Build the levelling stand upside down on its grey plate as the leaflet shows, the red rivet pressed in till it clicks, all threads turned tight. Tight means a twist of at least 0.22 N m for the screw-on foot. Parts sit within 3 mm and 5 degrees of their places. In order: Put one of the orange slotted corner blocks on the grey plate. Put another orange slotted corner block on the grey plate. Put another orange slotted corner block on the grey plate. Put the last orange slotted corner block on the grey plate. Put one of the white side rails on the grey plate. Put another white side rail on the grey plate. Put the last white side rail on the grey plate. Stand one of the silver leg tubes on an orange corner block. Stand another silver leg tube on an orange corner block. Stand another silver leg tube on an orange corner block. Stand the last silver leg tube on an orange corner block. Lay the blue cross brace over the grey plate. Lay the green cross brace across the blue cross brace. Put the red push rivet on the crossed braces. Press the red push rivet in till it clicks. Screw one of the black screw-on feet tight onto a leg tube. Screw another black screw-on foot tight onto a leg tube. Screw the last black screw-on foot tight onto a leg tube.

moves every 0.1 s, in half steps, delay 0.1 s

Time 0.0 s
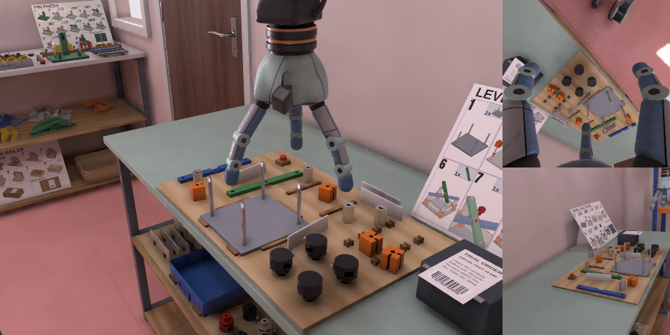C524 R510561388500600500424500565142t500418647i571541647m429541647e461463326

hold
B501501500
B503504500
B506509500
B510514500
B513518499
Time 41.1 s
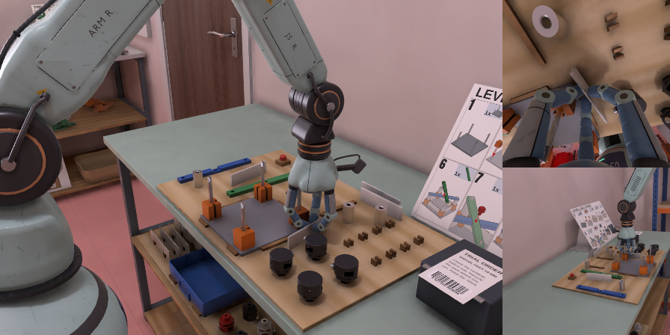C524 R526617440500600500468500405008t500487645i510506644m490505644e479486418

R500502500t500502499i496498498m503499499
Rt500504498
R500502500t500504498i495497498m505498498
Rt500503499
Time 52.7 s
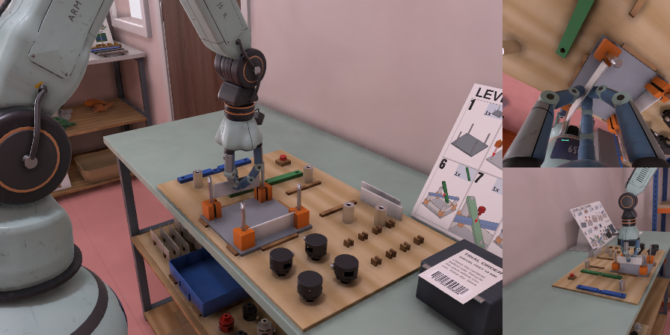C524 R490607467494600504555507417002t500489647i507505645m495505646e459476425

R502506501
R503502503
R502502501501500498500
R498506499503500497500i493496496m505495497
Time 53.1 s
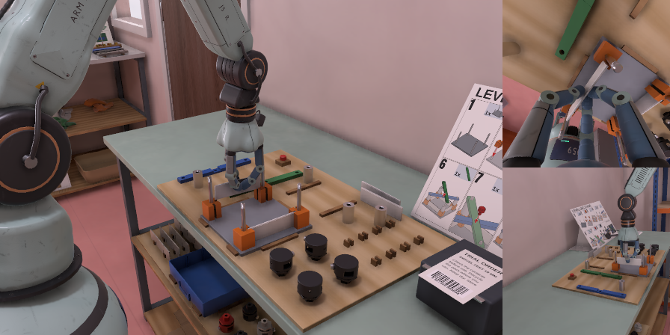C524 R490608467494600504555507417002t500489647i507505645m495505646e460476425

R497508497502500494500
R498508499502500494500i494496497
R498506499
hold
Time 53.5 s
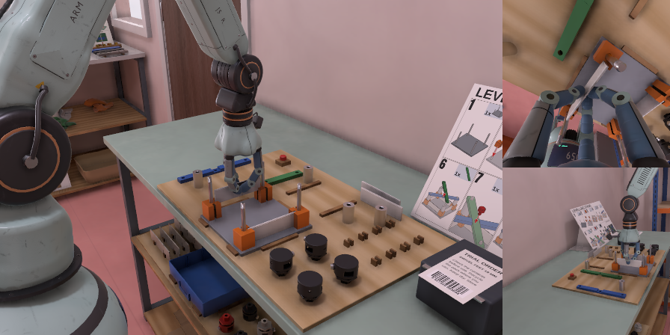C524 R490610467498600506555506417002t500489647i507506645m494505646e459476426

hold
hold
R500516500500498500500
R500530500
R502530501
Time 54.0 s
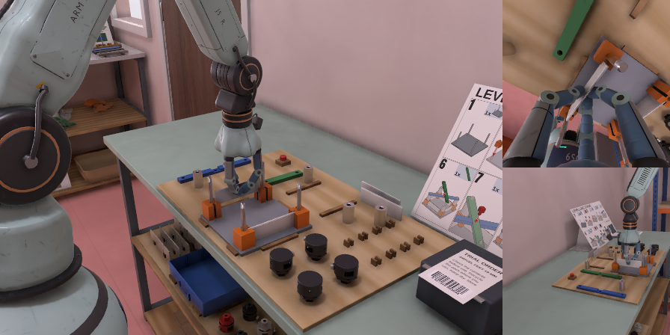C524 R490612467498600506556506417002t500489647i507506645m494505646e461478427

R502520501
R500510500
hold
hold
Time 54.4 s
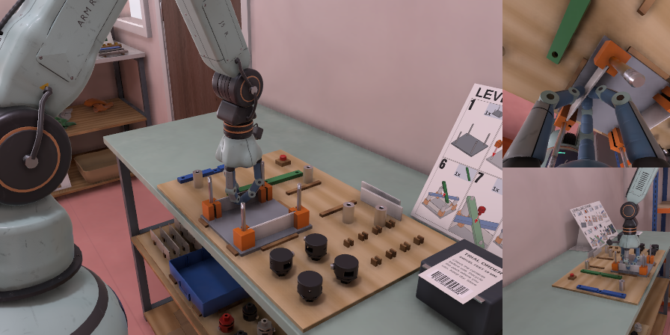C524 R490616467498600506556506417002t500489647i507506645m494505646e462480429

hold
Rt500504498i497498498m503498498
R500498500t500501500i499500500m501500500
Rt500498500i502501500m498501500
R500496500t500496500i504502500m496502500
R500486500t500492499i507503500m491504500
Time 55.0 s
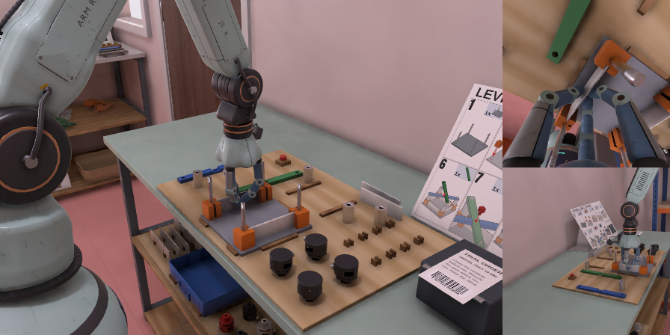C524 R490616467498600506556506417005t500488647i508507646m493506647e462480429

R500470500500496500500t500492499m491504500
R502444501500484500500t500496500i506502501
R507422501501468498500m496501500
R527418504500458497500
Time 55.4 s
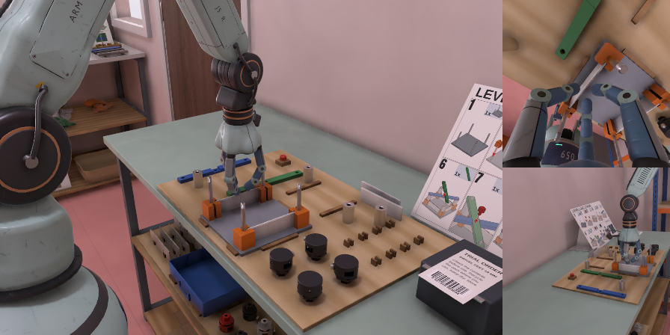C524 R491606467498600506563506423021t500480646i515509646m485510646e459476425

R551430510500454497500
R577458516500452497500
R591490517498452499500
R599510518497452497500
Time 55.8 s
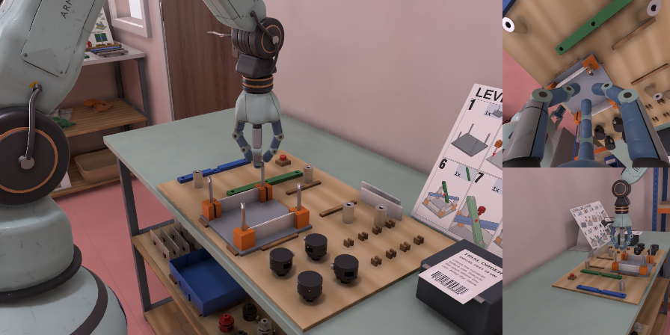C524 R506594470497600505589505454022t500481647i516509646m484510646e461475422

R597518517498454496500
R599520518501452496500
R596520518501452496500
R596522518498452496500
